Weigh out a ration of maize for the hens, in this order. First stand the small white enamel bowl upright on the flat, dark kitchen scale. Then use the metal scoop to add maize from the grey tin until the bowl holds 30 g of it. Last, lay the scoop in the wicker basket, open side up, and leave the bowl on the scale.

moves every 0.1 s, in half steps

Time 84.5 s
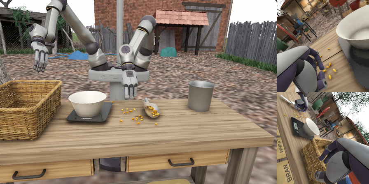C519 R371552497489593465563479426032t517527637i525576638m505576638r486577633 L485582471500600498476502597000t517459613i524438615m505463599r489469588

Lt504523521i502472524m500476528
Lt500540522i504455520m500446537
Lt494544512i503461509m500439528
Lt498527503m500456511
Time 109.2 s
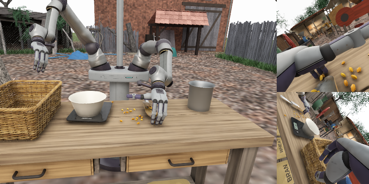C519 R371552497489593465563479426032t517527637i525576638m506576638r486577633 L516591436490594466488533594037t636490539i523440638m505434638r487439634

Lm500501500r500502500
hold
Lm500502500r500503499
Lm500501500
hold
Lr500501499
Lr500500499
Lm500500501r500498500
Lr500498501
Lm500499501
hold
Lm500499500
hold
Lm500499500
Lm500499500
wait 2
Lm500499501
Lm500500501
Lm500500502r500501500
Li501493501m500495501r500504498
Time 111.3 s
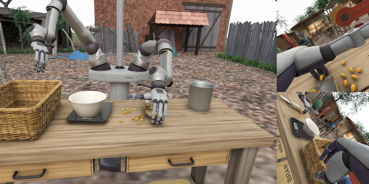C519 R371552497489593465563479426032t517527637i525576638m505576638r486577633 L516591436490594466488533594036t636490539i523440638m505434638r487439634

Lm500493500r500503499
Li501493500m500493499r500501499
Li501493500m500496499
Li501493500m500501500
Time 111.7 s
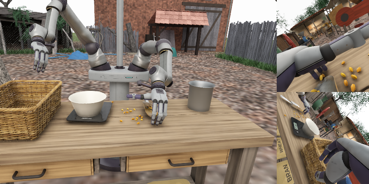C519 R371552497489593465563479426032t517527637i525576638m506576638r486577633 L516591436490594466488533594044t636490539i524432639m506428638r488442632

Li500495499m500503500
Lr500500501
Lm500502500
hold
Lr500500501
hold
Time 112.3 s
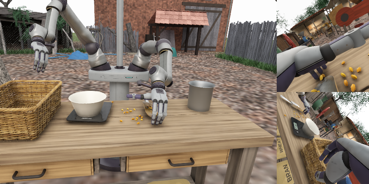C519 R371552497489593465563479426032t517527637i525576638m505576638r486577633 L516591436490594466488533594045t636490539i524426638m506431638r488442633

hold
hold
Lr500499499
hold
Lr500499498
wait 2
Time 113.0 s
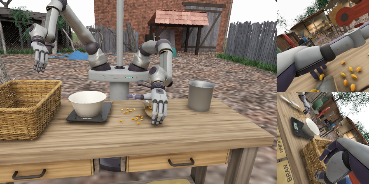C519 R371552497489593465563479426032t517527637i525576638m505576638r486577633 L516591436490594466488532594045t636490539i524426638m506431638r487441631

L498500496500498500500r500501501
L496500496500494500500m500501500
L494498496500490498500m500500501
L496502498500486496500r500500501
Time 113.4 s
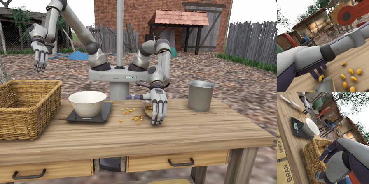C519 R371552497489593465563479426032t517527637i525576638m505576638r486577633 L515591435491594466485532593045t636490539i524426638m505432637r488442632

L496502500502482494500
L496504500502482494500m500499499
L490504503502484494500
L484504505502488496500
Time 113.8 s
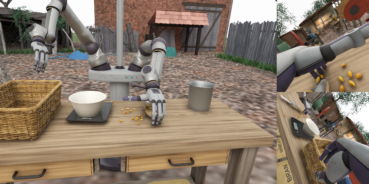C519 R371552497489593465563479426032t517527637i525576638m505576638r486577633 L514591436500594466474533591045t636490539i524426638m506431637r487441633

L476504506502492498500r500502499
L472502506r500503498
L467502509r500504498
L471502508r500504498
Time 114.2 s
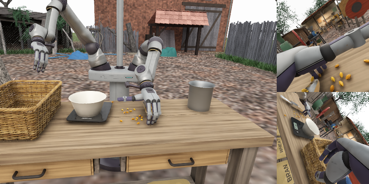C519 R371552497489593465563479426032t517527637i525576638m505576638r486577633 L509592437502594467471532590045t636490539i524426638m506430637r488443632

L471502508500502502500m500501501r500502500
L473502510500504502500m500502501r500500501
L479502510500504500500m500503501r500497503
L484502507500504500500m500504500r500495503
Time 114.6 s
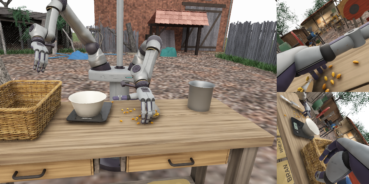C519 R371552497489593465563479426032t517527637i525576638m506576638r486577633 L504591439502594467473533590045t636490539i524426638m505430639r488443633

L492504505m500505499r500497501
Lr500499499
Lm500504497
L498504500r500501499
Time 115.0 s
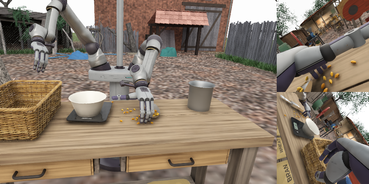C519 R371552497489593465563479426032t517527637i525576638m506576638r486577633 L503591440502594466473533591044t636490539i524426638m505432638r487441633

Lm500502497
Lm500499498
Lm500496500r500501500
Lm500497502r500502500
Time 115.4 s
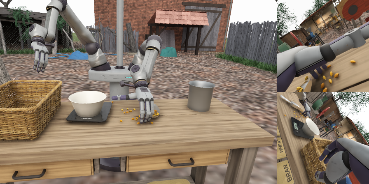C519 R371552497489593465563479426032t517527637i525576638m505576638r486577633 L503592440501594467474533591045t636490539i524426638m505432635r488441633

hold
Lm500500502r500503499
Lr500503499
Lr500504498
hold
Lr500501499
Lr500498500
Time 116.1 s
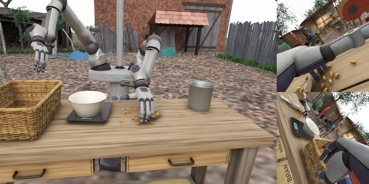C519 R371552497489593465563479426032t517527637i525576638m506576638r486577633 L503592440501594467473533591045t636490539i524426638m505431638r488445631

Lr500497501
hold
hold
hold
Lm500501500
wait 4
Lm500501499
hold
hold
Lm500501500
Lm500501501r500499501
hold
Lm500500501
Lm500500501
Lm500499501r500501500
hold
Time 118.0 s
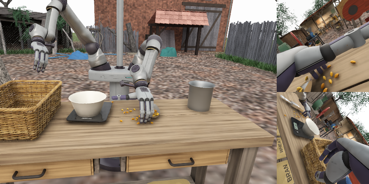C519 R371552497489593465563479426032t517527637i525576638m506576638r486577633 L503591440501594466474533591045t636490539i524426638m506432638r488442633

Lt500489506i499507500m500498500r500498501
Lt498481509
Lt496475511i499507500m500499500
Lt492470514i499507500m500501500r500497501
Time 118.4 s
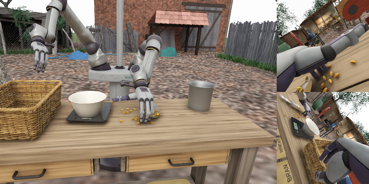C519 R371552497489593465563479426032t517527637i525576638m506576638r486577633 L503592440501594467473533591024t634472548i524433638m505430638r488441633

Lt490473513i500504500r500495501
Lt490479510m500503500r500494502
Lt493487505m500504499r500497501
Lt495493502m500505499r500502500
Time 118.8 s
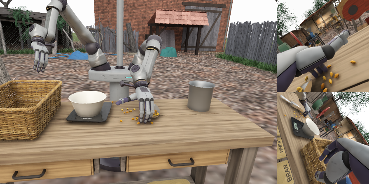C519 R371552497489593465563479426032t517527637i525576638m506576638r486577633 L503591439501594466474533591000t622442562i523437638m506431638r487436635

Lt498497501r500503499
Lt499499501r500503499
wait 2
Lm500502498
Lt500500499m500501498
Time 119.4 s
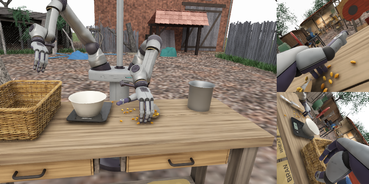C519 R371552497489593465563479426032t517527637i525576638m505576638r486577633 L503591439501594466474533591000t621440563i523437638m505433637r487439634

Lt500499498m500499499
Lm500498500
Lm500498501r500501500
Lt500499499m500499501r500502500
Lm500500501r500503499
hold
Lt500500499r500504499
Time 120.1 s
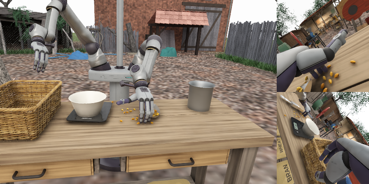C519 R371552497489593465563479426032t517527637i525576638m506576638r486577633 L503592439501594467474533591000t621439560i523437638m506432638r487441634

Lr500503499
Lt500500499m500500501r500502499
Lr500500499
Lt500499499r500499500
L498504502r500498501
L494504506498498500500t500499499
L491504513496496502500
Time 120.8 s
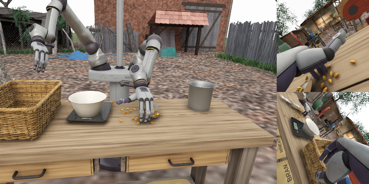C519 R371552497489593465563479426032t517527637i525576638m506576638r486577633 L502591440502594466473533590000t621438558i523437638m506430639r487440634

L484504523496496502500t500500499m500503499
L478504532498496500500t500500499m500505497
L476504534m500506496
L479502536500502502500t500499499m500506497
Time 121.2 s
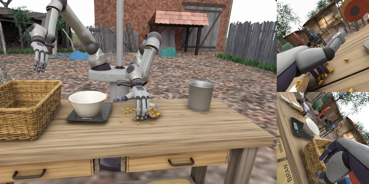C519 R371552497489593465563479426032t517527637i525576638m506576638r486577633 L498592446503593463471536589000t621438557i523437638m505434636r487438634

L481502540500504502500t500499499m500501500r500503499
L483502541502506500500t500499499m500497502r500504499
L483502541502508500500t500500499m500496502r500506498
L485502541500508502500t500500499r500506498
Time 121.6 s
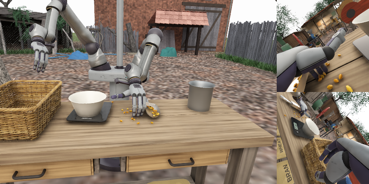C519 R371552497489593465563479426032t517527637i525576638m506576638r486577633 L495592454501593463475536590000t621437556i523437638m505433637r487440634

L489502539500508502500
L491504535502508502500m500499501r500502499
L494504527502506502500r500499500
L495504518r500497500
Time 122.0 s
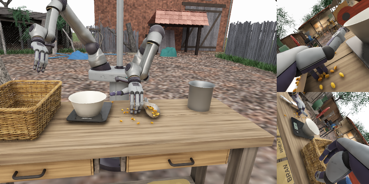C519 R371552497489593465563479426032t517527637i525576638m506576638r486577633 L492592462499593463480536591000t621437555i523437638m505432638r488441633

Lt500500501r500496501
Lm500502499r500496501
Lt501500500m500505498r500499501
Lt500500499m500507497r500501500
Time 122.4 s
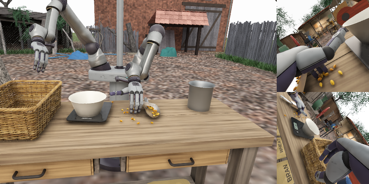C519 R371552497489593465563479426032t517527637i525576638m505576638r486577633 L492592463499593463480536591000t621437556i523437638m506430639r487437634

Lm500508496r500502500
Lm500507497r500504499
Lm500503500r501506499
Lm500497502r501508498
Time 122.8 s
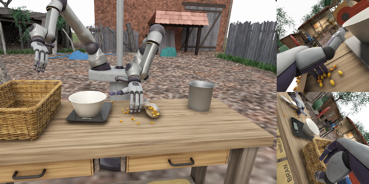C519 R371552497489593465563479426032t517527637i525576638m506576638r486577633 L492592463499593463480536591000t621437555i523437638m505438635r487438634

Lt500500501m500494502r501509497
L500504502m500493502r501508496
Lm500496501r500506496
L497504508t500500499m500499501r500501498
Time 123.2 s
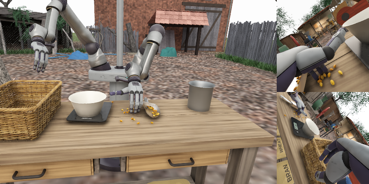C519 R371552497489593465563479426032t517527637i525576638m505576638r486577633 L492592463499593464480535591000t621437556i523437638m506431638r488445631

L493504517r500496501
L488502529500496502500m500501500r499491504
L485502537500494502500t500500501m500504499r499494503
L481502544500494500500m500506498r500497502
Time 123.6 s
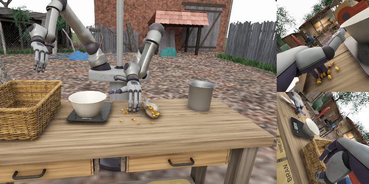C519 R371552497489593465563479426032t517527637i525576638m506576638r486577633 L490592468499593463477536591000t621437555i523437638m506430638r487437634

L481502546502496500500m500507498r500502500
L483502543t500500499r500504500
L483504543t500500499r501506498
L483504545m500500499r501507497
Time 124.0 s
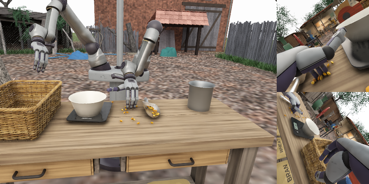C519 R371552497489593465563479426032t517527637i525576638m506576638r486577633 L486591478500593463476536590000t621437555i523437638m505436637r487439635

L485504543500502500500m500496501r501507496
L487504541500504502500m500492502
L491500535502506502500m500495502r500502498
L496488520t500500501m500499500r500498501
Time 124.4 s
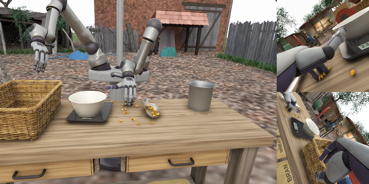C519 R371552497489593465563479426032t517527637i525576638m505576638r486577633 L484592486499593463479535591000t621437555i523437638m505430638r488444631

L500476502502502502500m500502500r499494503
L501474492504500502500r500495503
L503478490t500500499m500501500r500498501
hold
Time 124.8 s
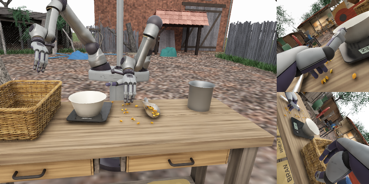C519 R371552497489593465563479426032t517527637i525576638m505576638r486577633 L484587486498594465479533592000t621437556i523437638m506431638r487439634

L502496498
Lt500500501
hold
hold
Lt500500499
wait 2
Lt500501501
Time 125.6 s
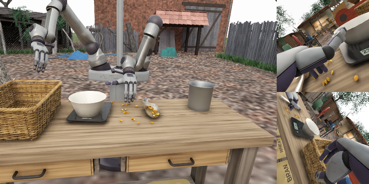C519 R371552497489593465563479426032t517527637i525576638m506576638r486577633 L484586486498594465479533592000t621437555i523437638m506432638r487439634

hold
Lt506512495i500503500m500499500
Lt500498500
Lt487479508
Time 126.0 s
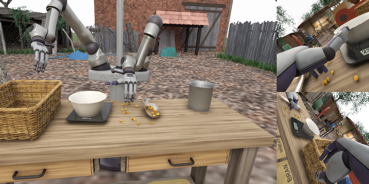C519 R371552497489593465563479426032t517527637i525576638m505576638r486577633 L484586486498594465479533592000t624443553i523439638m505431638r487439634

Lt480473511
Lt473474511
Lt470477508
Lt471483506
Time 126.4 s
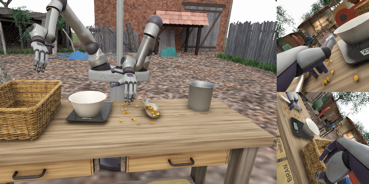C519 R371552497489593465563479426032t517527637i525576638m506576638r486577633 L484586486498594465479533592000t595409567i523440638m506431638r487439634

Lt475490504
Lt481496503
Lt484499502
Lt490500502
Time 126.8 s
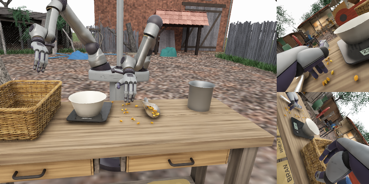C519 R371552497489593465563479426032t517527637i525576638m506576638r486577633 L484586486498594465479533592000t566399572i523440638m506431638r487439634

Lt494501502
hold
L502498496
L509494485502502502500
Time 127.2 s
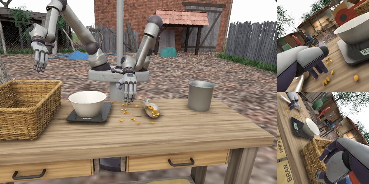C519 R371552497489593465563479426032t517527637i525576638m505576638r486577633 L484586485498594465479533592000t560400574i523440638m505431638r487439634

L518490473
L529486454504502500500
L537480435504502500500
L546474418504502502500
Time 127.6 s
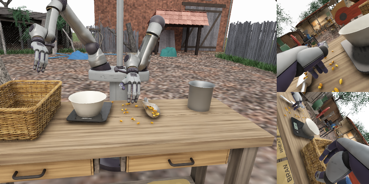C519 R371552497489593465563479426032t517527637i525576638m506576638r486577633 L490583476497595468480531593000t560400574i523440638m506431638r487439634

L553474408
L555478406500502500500
L553484406
L553492404496500498500
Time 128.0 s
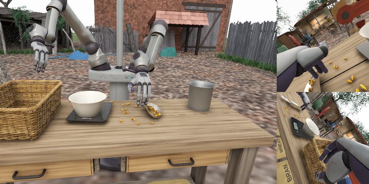C519 R371552497489593465563479426032t517527637i525576638m505576638r486577633 L502578455496595470481529594000t560400574i523440638m506431638r487439634

L547504410492496499500
L540514423492494499500
L532518439492494499500
L523516460494494498500
